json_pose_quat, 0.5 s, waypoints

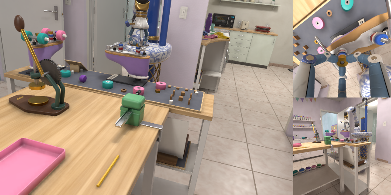R 470 153 1007, 0 1 -100, -84 -54 0, 22, tips 0 -19 132, 17 9 132, -16 9 132. Base. Camera 1678 586 1246, -88 -26 -39, -32 94 10
{"arm": {"position": [0.470, 0.153, 1.007], "rotation": [0.003, -0.877, 0.480, 0.001], "gripper": 0.022, "thumb": [0.000, -0.019, 0.132], "index": [0.017, 0.009, 0.132], "middle": [-0.016, 0.009, 0.132]}, "base": [0.000, 0.000, 0.000]}

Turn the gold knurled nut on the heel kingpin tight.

{"arm": {"position": [0.470, 0.153, 1.009], "rotation": [0.002, -0.879, 0.477, 0.000], "gripper": 0.028, "thumb": [0.000, -0.022, 0.132], "index": [0.020, 0.011, 0.132], "middle": [-0.018, 0.010, 0.132]}}
